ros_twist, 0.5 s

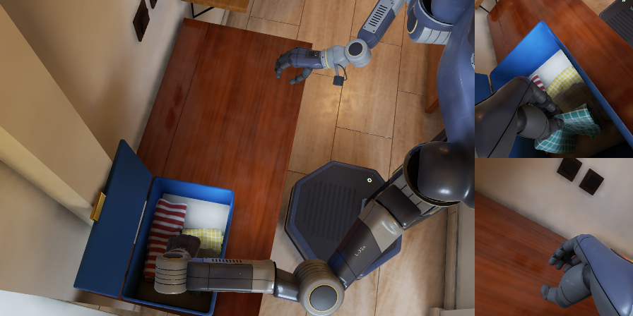R 396 -202 92, 41 15 -90, 91 -7 40, 35, tips 15 22 124, 21 71 125, 4 72 125, -13 72 122, -28 74 109. L 533 438 141, 3 28 -96, -6 96 28, 0, tips 15 -36 125, 21 -49 125, 4 -49 125, -13 -47 122, -27 -49 110. Base. Camera 401 558 1233, 7 -37 -93, -97 -23 2

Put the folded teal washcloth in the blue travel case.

right_twist: {linear: {x: 0.000, y: 0.000, z: 0.000}, angular: {x: 0.00, y: 0.00, z: 0.00}}
right_gripper: {position: 0.035}
right_thumb: {thumb_x: 0.000, thumb_y: 0.000, thumb_z: 0.000}
right_index: {index_x: 0.000, index_y: 0.000, index_z: 0.000}
right_middle: {middle_x: 0.000, middle_y: 0.000, middle_z: 0.000}
right_ring: {ring_x: 0.000, ring_y: 0.000, ring_z: 0.000}
right_little: {little_x: 0.000, little_y: 0.000, little_z: 0.000}
left_twist: {linear: {x: -0.001, y: -0.010, z: -0.008}, angular: {x: 0.01, y: 0.01, z: 0.00}}
left_gripper: {position: 0.000}
left_thumb: {thumb_x: 0.000, thumb_y: 0.000, thumb_z: 0.000}
left_index: {index_x: 0.000, index_y: 0.000, index_z: 0.000}
left_middle: {middle_x: 0.000, middle_y: 0.000, middle_z: 0.000}
left_ring: {ring_x: 0.000, ring_y: 0.000, ring_z: 0.000}
left_little: {little_x: 0.000, little_y: 0.000, little_z: 0.000}
cmd_vel: {linear: {x: 0.000, y: 0.000}, angular: {z: 0.000}}
